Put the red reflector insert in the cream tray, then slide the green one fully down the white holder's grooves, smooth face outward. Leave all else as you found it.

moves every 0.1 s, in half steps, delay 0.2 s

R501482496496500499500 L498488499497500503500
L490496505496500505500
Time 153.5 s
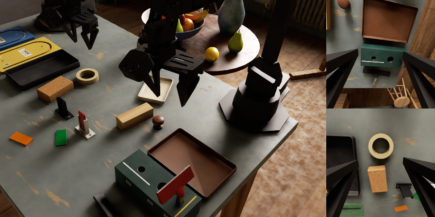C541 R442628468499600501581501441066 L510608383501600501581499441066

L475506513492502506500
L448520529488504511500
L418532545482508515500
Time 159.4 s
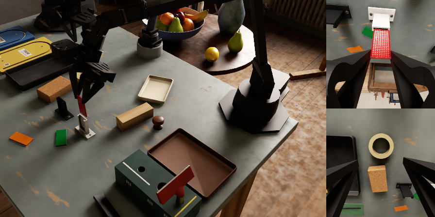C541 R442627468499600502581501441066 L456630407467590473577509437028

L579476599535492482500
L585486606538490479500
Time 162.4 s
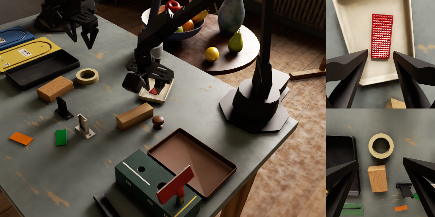C541 R442627468499600502581501441066 L499657454508596527592503461037

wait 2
L490470499501500504500
L482442496499498508500
L468410488495490509500
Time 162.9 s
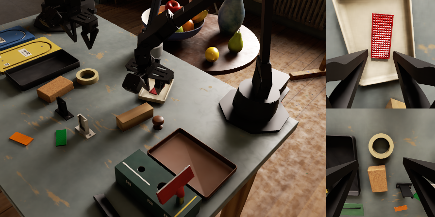C541 R442627468499600502581501441066 L500657454508596527592503461037

L451390476488482511500
L441400462484476505500
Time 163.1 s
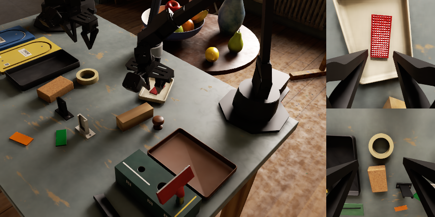C541 R442627468499600502581501441066 L499653454508596526593503462037

L431418448480474502500
L419438433478474503500
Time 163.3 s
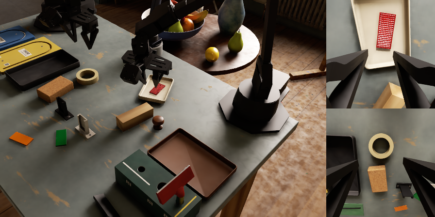C541 R442627468499600502581501441066 L495646452506597523595501469037

L408456422478474503500
L398472412478474503500
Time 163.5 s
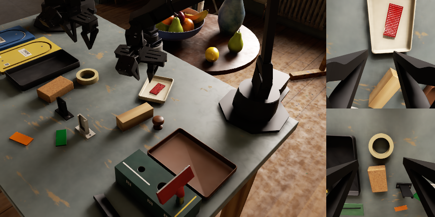C541 R442627468499600501581501441066 L490641447505598518597500476037

L391480408478474503500
L389484407478472503500
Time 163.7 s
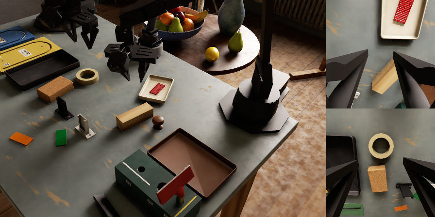C541 R442627468499600501581501441066 L482639441503599512599499483037

L389484409479474506500
L389482409479474506500
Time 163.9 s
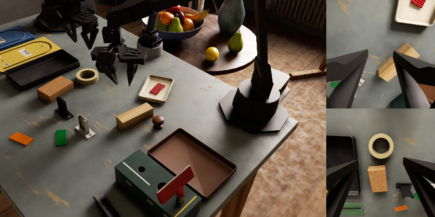C541 R442627468499600501581501441066 L474639434503600506600498491037

L387484406479474506500
L388484405477474505500
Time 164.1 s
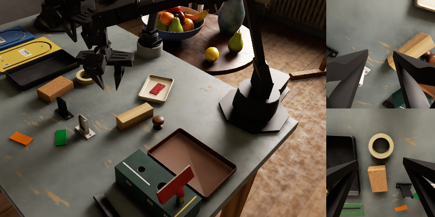C541 R442627468499600501581501441066 L465639427502600501600498498037

L390484405477476505500
L396494411480478504500
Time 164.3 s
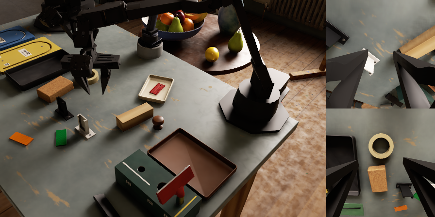C541 R442627468499600501581501441066 L457639420502600495600498506037

L408506422482478505500
L426528436482478505500
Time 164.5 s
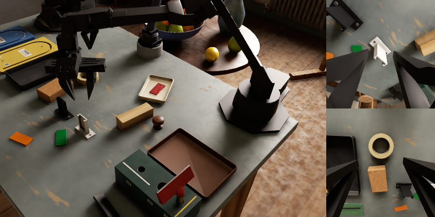C541 R442627468499600501581501441066 L448639413502599490599499512037

L445546450484480503500
L460550468486484504500
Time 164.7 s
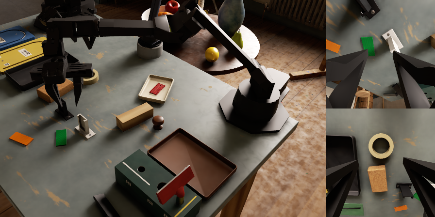C541 R442627468499600501581501441066 L442642408502599485598501518037

L473542481490488505500
L483522488
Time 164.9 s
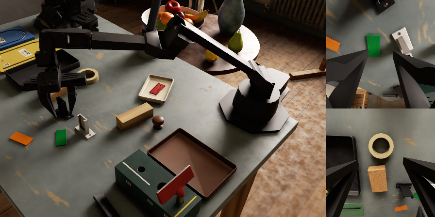C541 R442627468499600501581501441066 L438647405503598482597501523037

hold
L485480495
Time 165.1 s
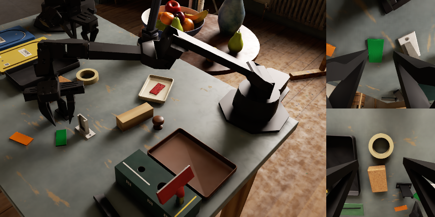C541 R442627468499600501581501441066 L438653404505598480597500525037

hold
hold
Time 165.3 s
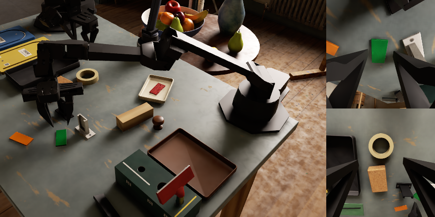C541 R442627468499600501581501441066 L437653404504598480597501526037

L491476495
L494476494498500508500
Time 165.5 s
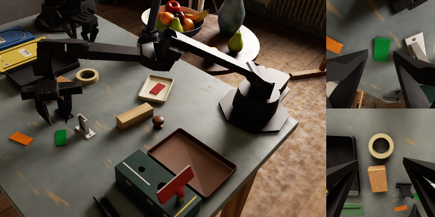C541 R442627468499600501581501441066 L437653404503598480597502526037

L494484492
L495494488
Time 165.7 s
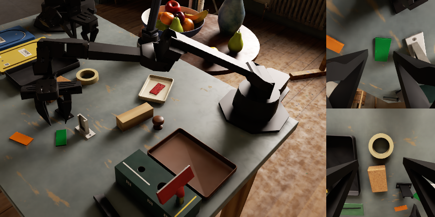C541 R442627468499600501581501441066 L437653404503598480597502526037

L495492488498500508500
L500500487496500505500
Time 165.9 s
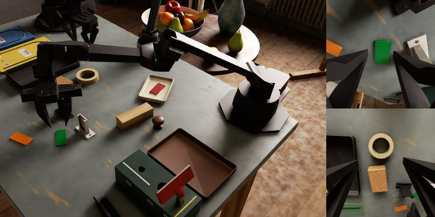C541 R442627468499600501581501441066 L437657404504598480597501525037

L499498489
L496486492498498506497
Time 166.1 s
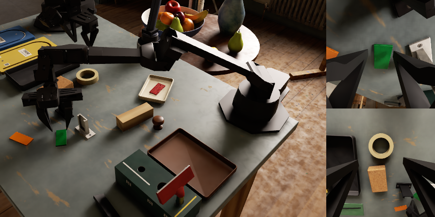C541 R442627468499600501581501441066 L437660403505598480597500525037

L496486492498498506497
L498486493499498504497
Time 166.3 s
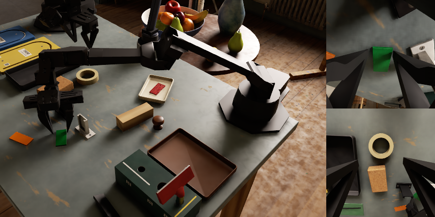C541 R442627468499600501581501441066 L437660403504598479597501525034

hold
L499486496501498503497
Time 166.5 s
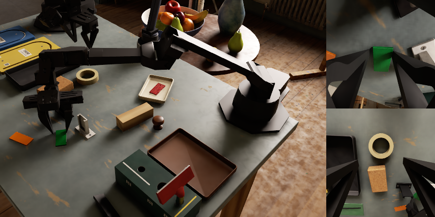C541 R442627468499600501581501441066 L437660403504598478597502525031

hold
L499486496501498504497
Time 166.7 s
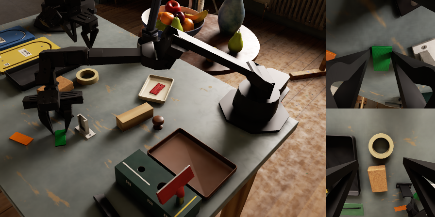C541 R442627468499600501581501441066 L437660403504598478597502525028

hold
L497486497501498504497
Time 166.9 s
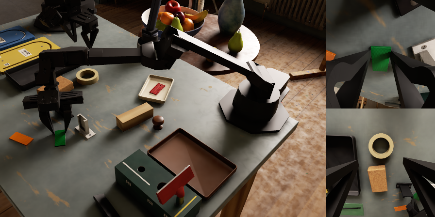C541 R442627468499600501581501441066 L437660403504598479597502525028

L497486495499498502497
L497486495499498502497
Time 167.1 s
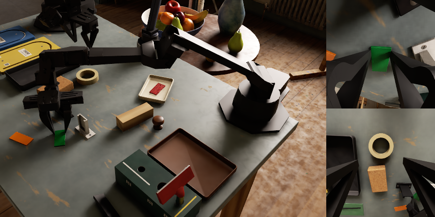C541 R442627468499600501581501441066 L437660403503598479597502524028

L497486495499498502497
hold
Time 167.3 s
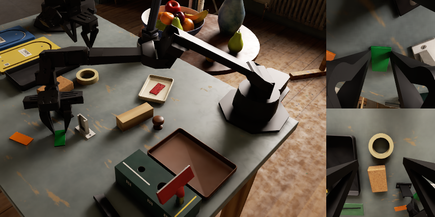C541 R442627468499600501581501441066 L438660403504598479597501525027

L495482496
L491456495499500508500
L487426494499504510500
L487398496502512513500
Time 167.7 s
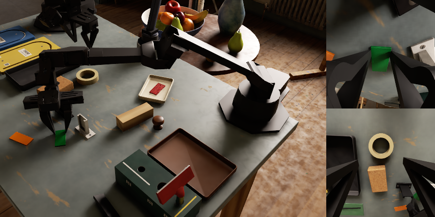C541 R442627468499600501581501441066 L438660403505598479597501525027

L488372498506522513500
L492358499508530513500
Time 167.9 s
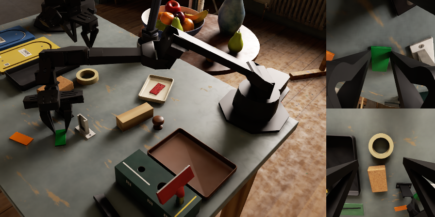C541 R442627468499600501581501441066 L438658403504598480597500522027

L497352501511536512500
L506362506513538511500
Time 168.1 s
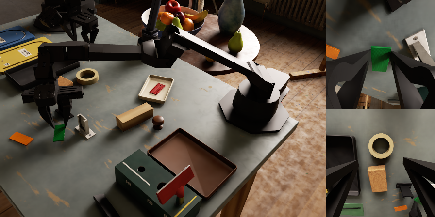C541 R442627468499600501581501441066 L438652403503598482599500514027

L517376512514538509500
L525396519516536509500
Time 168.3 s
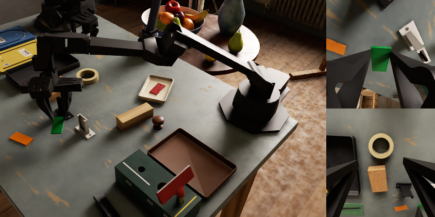C541 R442627468499600501581501441066 L439645404501599486600499502027

L536416526516536509500
L542434533515536511500
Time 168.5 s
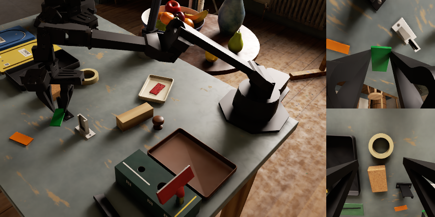C541 R442627468499600501581501441066 L440639405500600491600499491027

L546446538515536511500
L551452542514536509500
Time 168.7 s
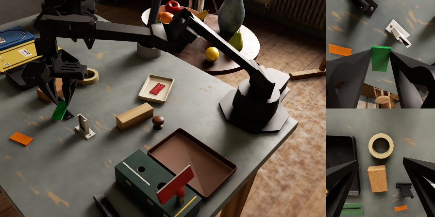C541 R442627468499600501581501441066 L444636408500600496598500481027

L553458543515536507500
L555460545515538507500
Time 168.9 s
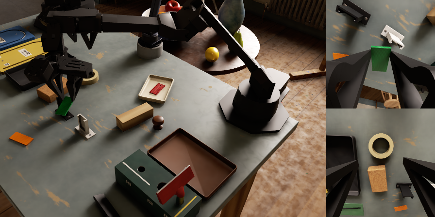C541 R442627468499600501581501441066 L448635411499600501595501470027

L555464545516538507500
L551470538515536507500
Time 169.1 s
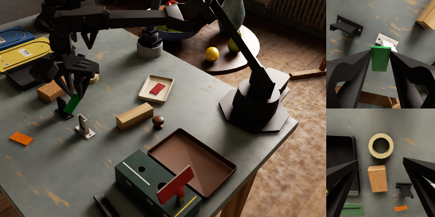C541 R442627468499600501581501441066 L452635415500600506592502460027

L548484526515532507500
L539510511513528504500
